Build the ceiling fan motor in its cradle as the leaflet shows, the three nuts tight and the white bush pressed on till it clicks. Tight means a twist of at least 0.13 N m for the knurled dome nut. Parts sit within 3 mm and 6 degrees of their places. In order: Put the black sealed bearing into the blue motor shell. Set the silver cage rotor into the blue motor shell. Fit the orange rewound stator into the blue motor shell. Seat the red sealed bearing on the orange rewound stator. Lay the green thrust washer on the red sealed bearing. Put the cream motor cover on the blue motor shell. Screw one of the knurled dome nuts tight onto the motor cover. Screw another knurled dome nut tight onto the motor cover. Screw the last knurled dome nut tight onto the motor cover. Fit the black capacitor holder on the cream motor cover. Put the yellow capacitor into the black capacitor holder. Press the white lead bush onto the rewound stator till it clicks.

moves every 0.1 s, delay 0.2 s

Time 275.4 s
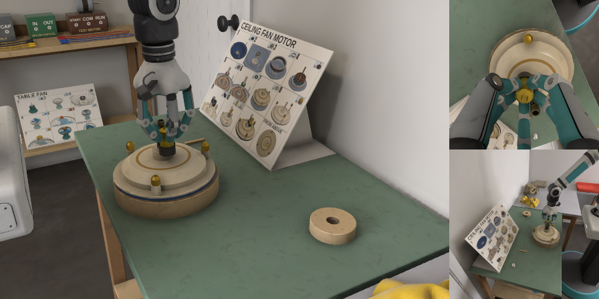C527 R471588445501600501453500588022t500481647i519494646m512516646r489515647l483494647e415457392

Rt500503499i496501499m498497499r502497499l504501498
Rt500500501i499500500m500499500r500499500l501500500
Rt500499500i501500500m500501500r500501500l499500500
Rm500501500r499501500
Rt500499499i501500499m501501499l499500499
Ri501500500m501501500r499501500l499500500
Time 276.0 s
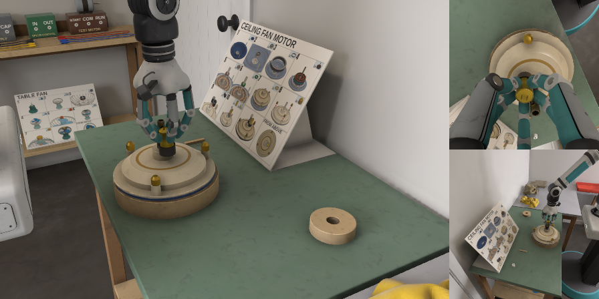C527 R471588445501600501453500588025t500480647i520493647m512517647r488516647l482494647e415457392

Rt500495500i505498500m503504500r497504500l495498500
Rt500492500i508497500m505507500r495507500l491497500
Rt500492500l491497500
Rm503504500
hold
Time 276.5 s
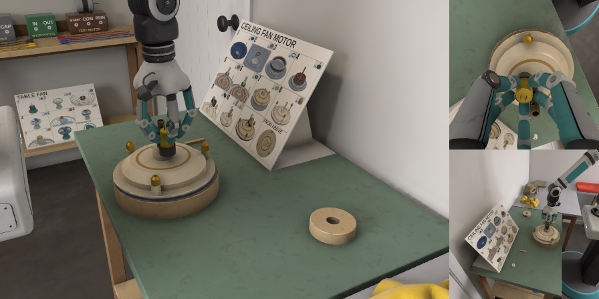C527 R471588445501600501453500588030t500477647i523493647m514519646r486518647l479493647e415457392

Rt500499500i501500500l499500500
R499497499
R499491499
R500484499
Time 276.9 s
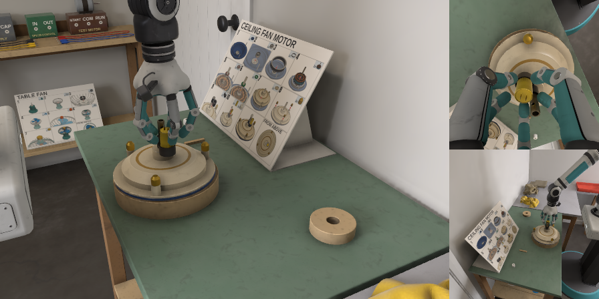C527 R471588445501600501453500588043t500470647i528490647m518524646r483524647l471491647e415457392

R501477499
R500475499500500501500
R499478499
R500485499
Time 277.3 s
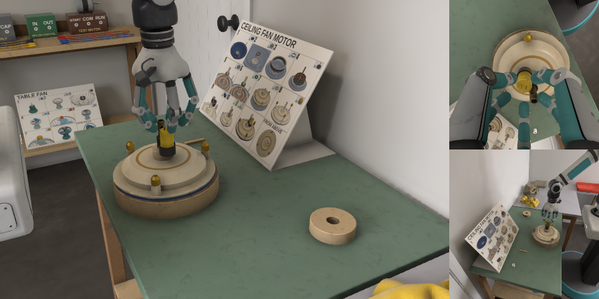C527 R471580445501600501453500588043t500470647i529491646m518524646r482524647l471491647e412456389

hold
hold
hold
hold
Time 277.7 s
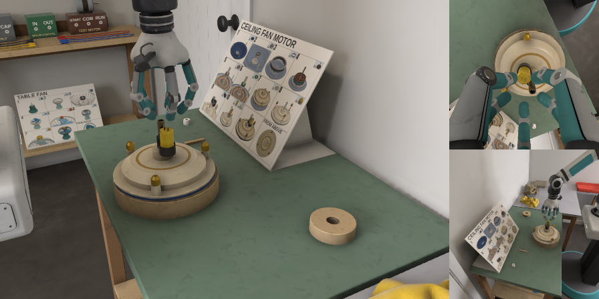C527 R471575445500600501453500588043t500470647i529491646m518524646r482524647l471491647e409455387

R500500515500499500500t500502500i499501500m500499500r502498499l502501500
R500501533500498500500t500501500
R500505546500497501500t500506498i492503497m495494497r506492496l508503497
R500508552500497501500t500501500i499500500m500500501r501499500l501500500
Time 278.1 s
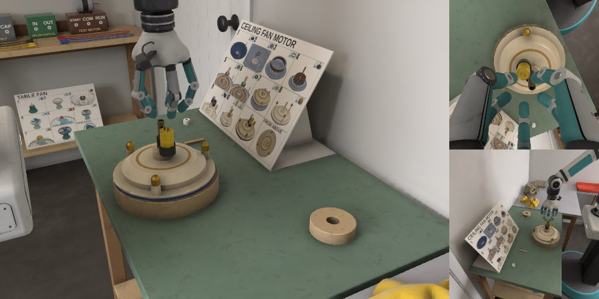C527 R471575450500600500452500588042t500471647i528491646m518524646r483523647l472491647e411455388

R501512554500497500500t500501500i499500500m500500501l501500500
R501515553501497500500t500505498i493502497m496495498r504495498l507502497
R501519551501497500500t500500501i500500501m500499501r499502501l499500501
R501521550501497500500t500499501
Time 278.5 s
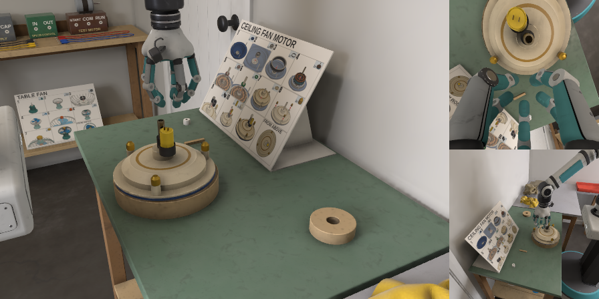C527 R471580473499600499448501586037t500473646i525492646m516523646r485521646l475492646e419460403

R500521550501497500500r497504502
R500520550501497500500m501501500
R500521550501497500500
R500522550502497499500
